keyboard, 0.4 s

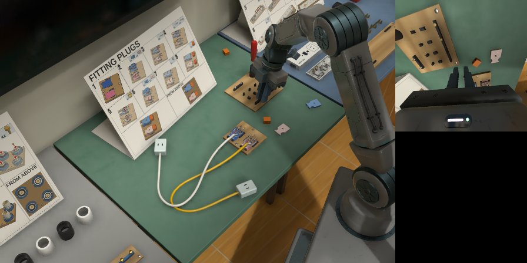R 181 1105 1087, -17 98 -13, 58 0 -81, 12. Base. Camera 1932, -2 76 65, 100 2 0

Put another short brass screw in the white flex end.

> d22 f14 w53 q8
